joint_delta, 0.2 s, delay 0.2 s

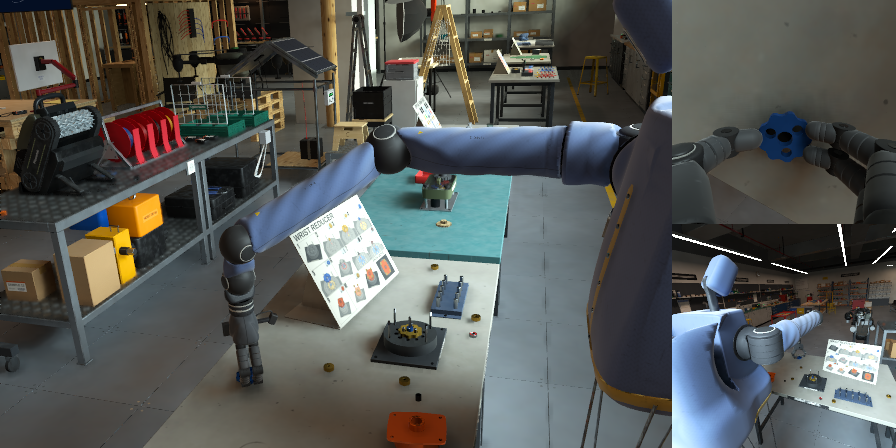R joints 91 10 -118 62 -65 13 20, 943 -40 14, 1 0 -100, -57 82 0, 46, tips 0 -36 161, 15 33 160, -15 33 160. Torso joints 778. Base. Camera 282 1134 871, 31 -89 -33, -95 -31 -5

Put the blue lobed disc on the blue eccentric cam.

R513504507509488504501486t500518492i500488496m500487495 B500500500
